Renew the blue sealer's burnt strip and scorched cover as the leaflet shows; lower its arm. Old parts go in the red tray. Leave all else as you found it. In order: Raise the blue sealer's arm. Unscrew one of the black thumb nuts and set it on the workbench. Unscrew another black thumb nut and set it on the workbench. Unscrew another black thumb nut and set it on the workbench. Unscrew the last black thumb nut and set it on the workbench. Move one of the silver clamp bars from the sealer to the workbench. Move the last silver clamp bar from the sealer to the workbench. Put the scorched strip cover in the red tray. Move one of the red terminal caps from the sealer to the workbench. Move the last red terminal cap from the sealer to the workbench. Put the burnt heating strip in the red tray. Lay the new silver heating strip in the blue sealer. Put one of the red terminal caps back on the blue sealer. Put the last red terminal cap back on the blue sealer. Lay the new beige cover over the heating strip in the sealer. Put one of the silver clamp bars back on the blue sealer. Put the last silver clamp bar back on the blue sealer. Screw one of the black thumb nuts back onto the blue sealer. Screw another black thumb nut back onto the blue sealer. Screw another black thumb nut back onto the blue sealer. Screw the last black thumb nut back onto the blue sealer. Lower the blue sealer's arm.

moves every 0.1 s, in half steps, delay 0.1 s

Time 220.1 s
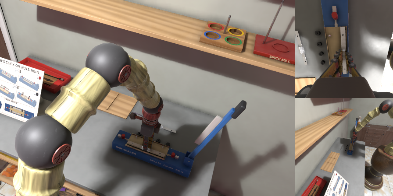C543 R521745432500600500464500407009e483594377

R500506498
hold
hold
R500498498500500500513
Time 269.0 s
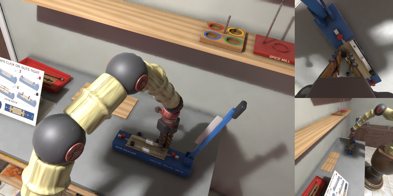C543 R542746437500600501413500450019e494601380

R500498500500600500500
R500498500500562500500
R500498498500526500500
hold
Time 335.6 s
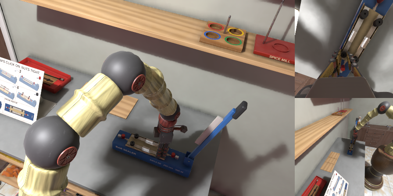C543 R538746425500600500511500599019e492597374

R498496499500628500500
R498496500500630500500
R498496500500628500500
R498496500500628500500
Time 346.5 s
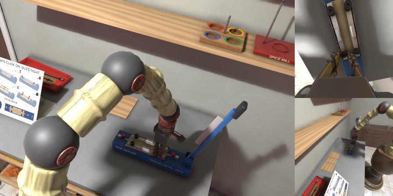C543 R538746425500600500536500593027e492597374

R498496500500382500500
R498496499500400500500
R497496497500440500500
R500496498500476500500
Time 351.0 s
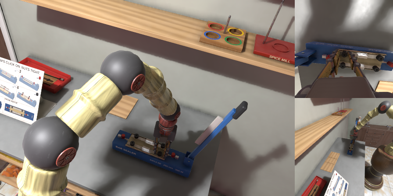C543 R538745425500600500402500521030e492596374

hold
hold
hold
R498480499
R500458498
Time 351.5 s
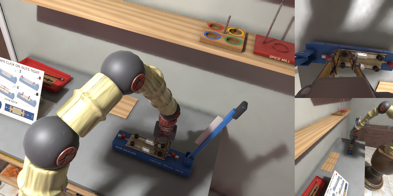C543 R538745425500600500402500521030e492596374

R502420500500496500500
R501394498500492502534
R508370498501484504500
R516364496501474506500
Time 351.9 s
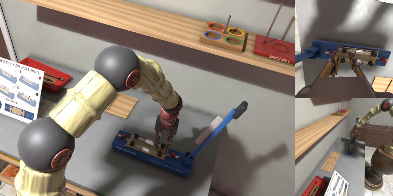C543 R538732425500600501402500518030e488589369

R526362498504458507500
R534364496507444511500
R540366494509432512500
R546368493512426514500
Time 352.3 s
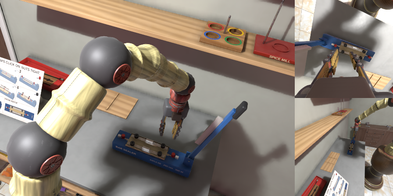C543 R542706425495600503400495492046e484579360

R546368493513422513500
R548370493515420513500
R551370492519422512500
R557374490521426511500
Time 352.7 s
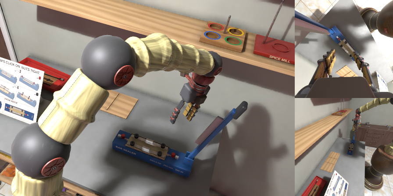C543 R551680423484599507419491443064e486576355

R570384483518434508500
R584400473516444506500
R597422466512460505500
R598444464509476504500
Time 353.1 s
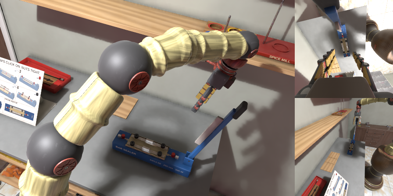C543 R568655420474596510457498410064e500581355

R579468469504488501500
R550482478
R520490489
R503494495
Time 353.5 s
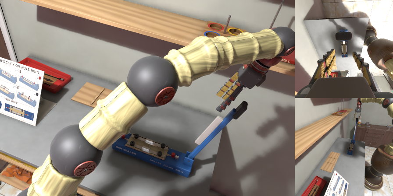C543 R582649415472595511464500407064e508586356

hold
R498498499500500500500
R500498498
hold
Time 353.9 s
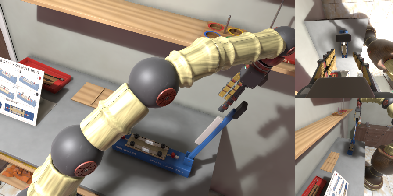C543 R582649414472595511464500407064e509587356

hold
hold
hold
hold
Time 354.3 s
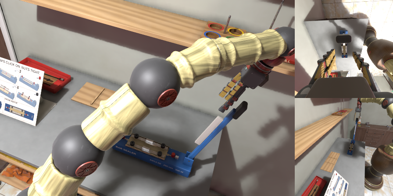C543 R583649414472595511464500407064e509587356

R496496499
R494496499
hold
hold
hold
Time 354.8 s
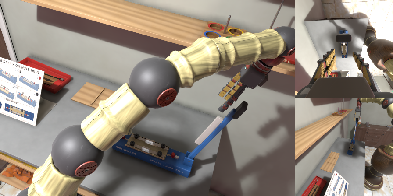C543 R582649414472595511464500407064e509587356

hold
R510498491
R527498485
R548498476
R559498471500500500470
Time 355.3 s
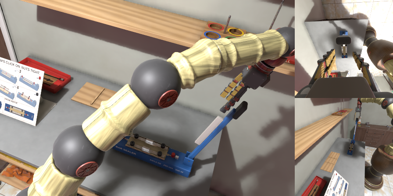C543 R586649413472595511464500407064e514590356

R555498472
R538498480
R516496490
hold
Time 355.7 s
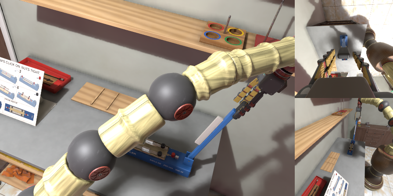C543 R597649408472595511464500407063e521598356

hold
hold
hold
hold
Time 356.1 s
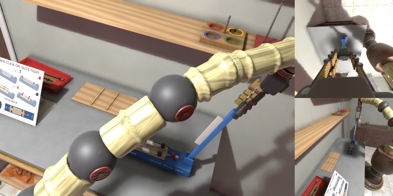C543 R597649408472595511464500407040e521597356

hold
R480494503
R462490511500500498490
R426484524499500496500
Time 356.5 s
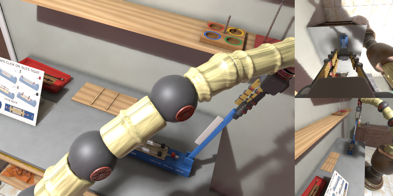C543 R596649408472595511464500407040e521597356

R399480535499500496500
R380484541497500497500
R379490544497498497500
R382500541498498499500
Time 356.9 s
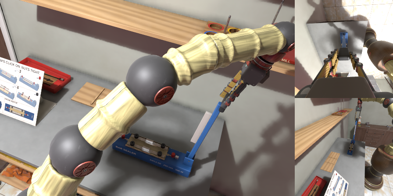C543 R577645416478597510463501407040e500580355

R384506540498500500500
R384514540500500500500
R384522540500498498500
R384530540498498499500
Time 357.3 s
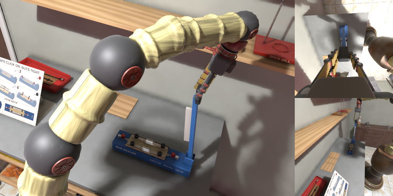C543 R555647424481598508463501407040e484572353

R386536540498500499500
R390544539500500498500
R394550538500500498500
R397558535498498500500
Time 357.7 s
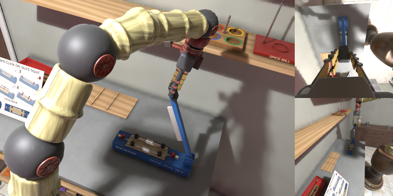C543 R533655433486599507463501407040e472569352

R401562534498498500500
R407568533500500498500
R411574530500500498500
R416580529500500498500
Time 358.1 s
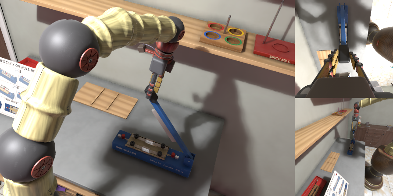C543 R514668441489599505464500407040e465569354

R420584528500500500500
R426588526500500500500
R431592523500500500500
R437598521500500500500
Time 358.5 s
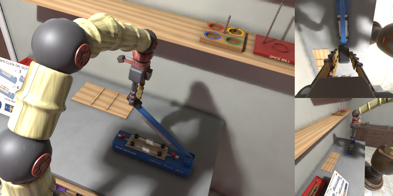C543 R501684446493600503464500407040e463571358

R443602520500500498500
R450604516500500498500
R456606515498500500500
R464610513498500500500
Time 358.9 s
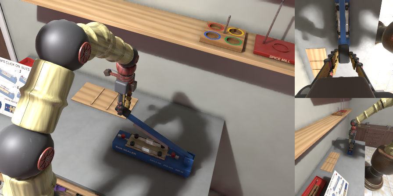C543 R489707451497600502463501407039e461578370

R469612509500500500500
R477608508500500500500
R483598504500500500500
R488574503
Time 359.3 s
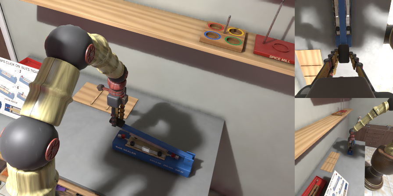C543 R483730453501600500464500407039e461588382

R492548502501500504518
R494526501
R494518501
R496516501
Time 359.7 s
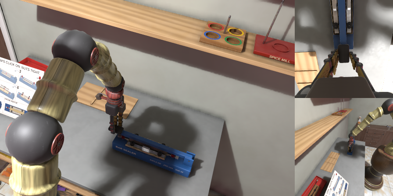C543 R482739453502600500464500407042e462592386

R502504500
hold
hold
hold
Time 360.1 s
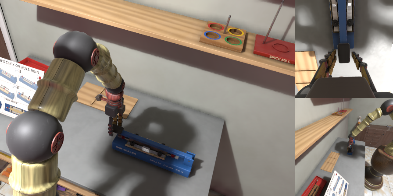C543 R482741454500600500464500407058e462593387

hold
hold
hold
hold
R505496497
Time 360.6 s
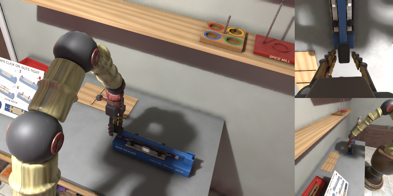C543 R482741454500600500464500407058e462593387

hold
hold
R501498498
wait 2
R501482496500500500533
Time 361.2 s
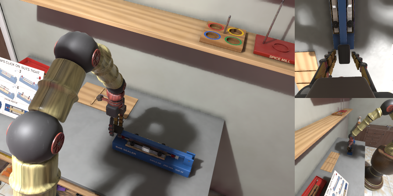C543 R482741454500600500464500407058e463593387

R501464496
R501434498
R500410498
R500394500
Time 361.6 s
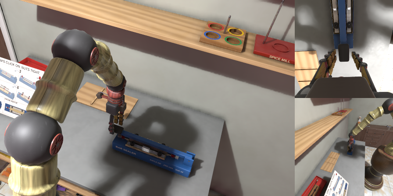C543 R482733453500600500464500407062e461587381

R501396498
R501422498
R502448500
R501476498
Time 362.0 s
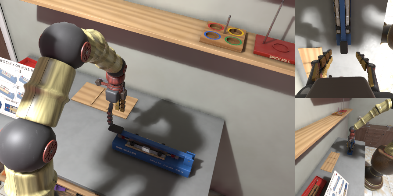C543 R482716453500600501464501407090e459581374

hold
hold
hold
hold
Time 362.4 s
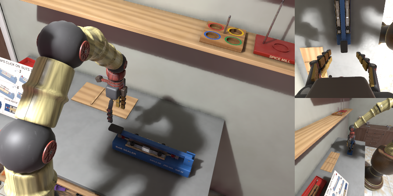C543 R483713453500600500464500407090e459580373

hold
hold
hold
hold
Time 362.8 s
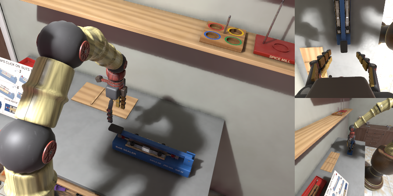C543 R483713453500600500464500407091e459580373

hold
hold
hold
hold
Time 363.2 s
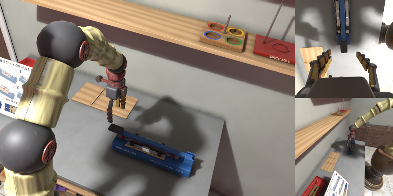C543 R483713453500600500464500407090e459580373

done
